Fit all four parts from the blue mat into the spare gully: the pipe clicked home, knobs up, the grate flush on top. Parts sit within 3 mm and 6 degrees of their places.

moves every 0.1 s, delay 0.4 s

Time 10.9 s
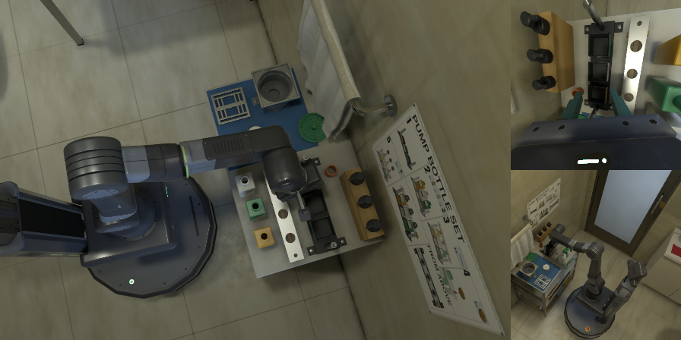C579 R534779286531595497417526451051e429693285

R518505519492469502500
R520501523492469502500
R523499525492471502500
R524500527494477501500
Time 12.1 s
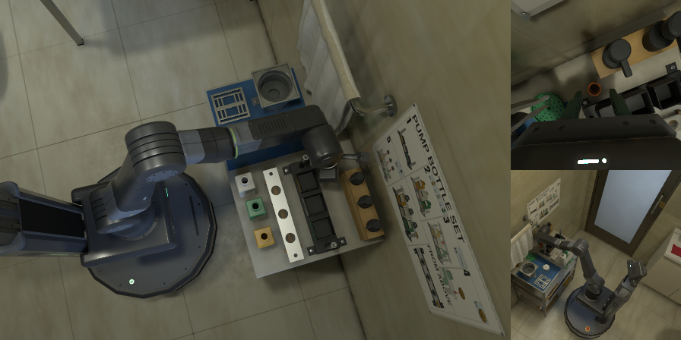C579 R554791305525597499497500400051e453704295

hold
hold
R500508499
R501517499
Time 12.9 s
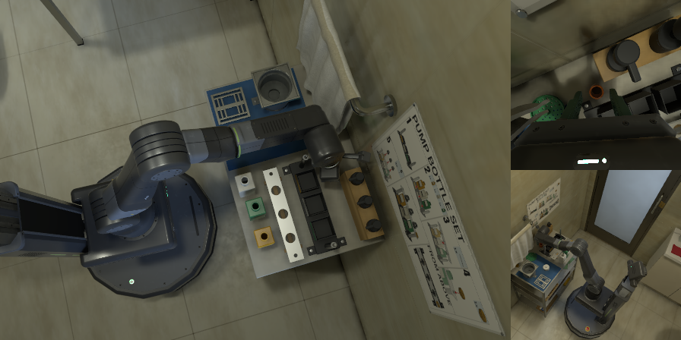C579 R555796306525597499496500400051e455705296

R500504500
hold
hold
R499499500500500500460
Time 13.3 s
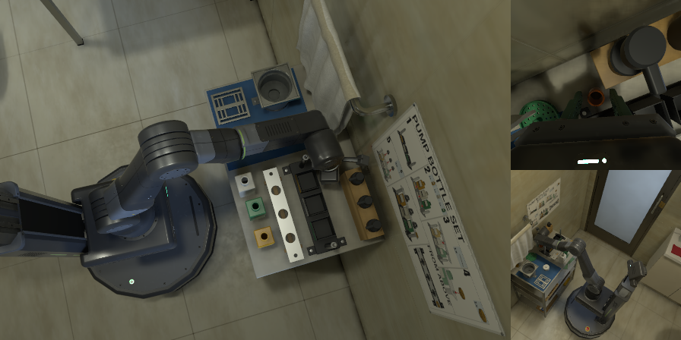C579 R556802305525597499496500400051e457707296

R499499500500500500460
R499499500500500500460
hold
hold
R500499499500500500465
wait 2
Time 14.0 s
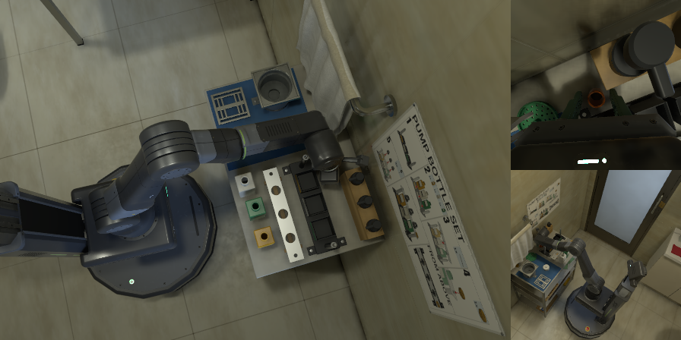C579 R556803306525597499496500400046e457707296

hold
hold
hold
hold
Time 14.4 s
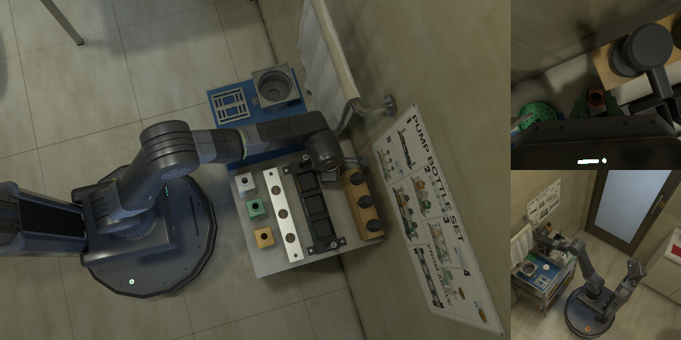C579 R556803305525597499496500400031e458707296

R498489500
R497477499
R492463497
R487455494
R482449492
R480449493
R475451499
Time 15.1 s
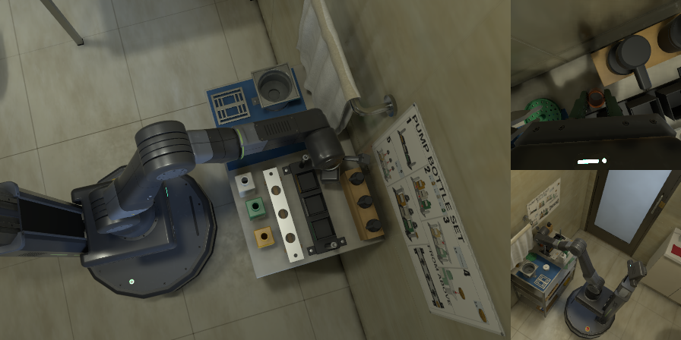C579 R555794305525597499496500400031e454704295

R470457507500499500500
R464469519500497500500
R461483529500494500500
R461495537500490500500
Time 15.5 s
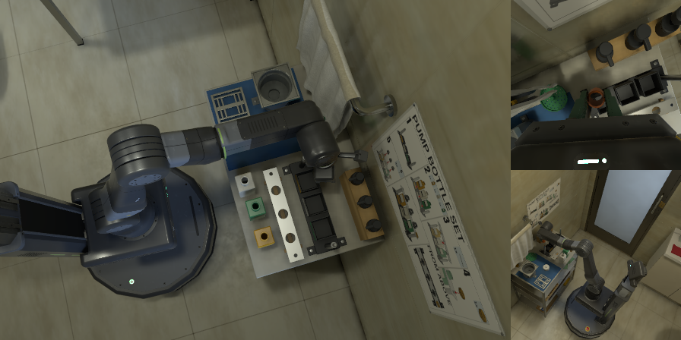C579 R546773303526597499496500400031e441698291

R464503541500486500500
R468507545500484501500
R472508547500484501500
R478508550501484500500
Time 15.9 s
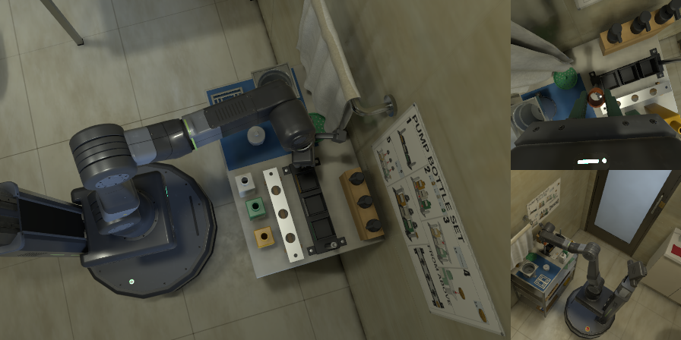C579 R531764314526596501505500400031e427693290

R483508552501485500500
R490508554501487500500
R495508554500489500500
R498510549
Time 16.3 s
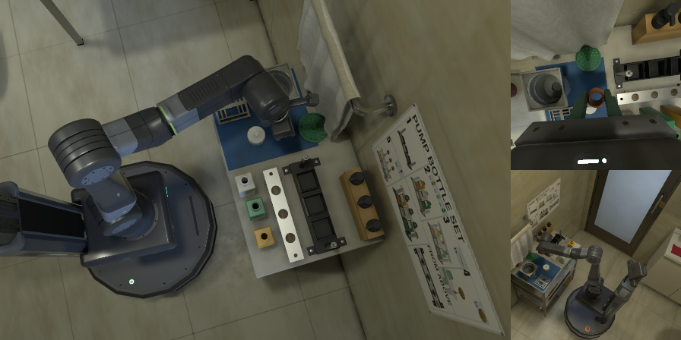C579 R518768337525597507531499405031e422692292

R499511542501498500500
R499510529
R499508516
R500505506
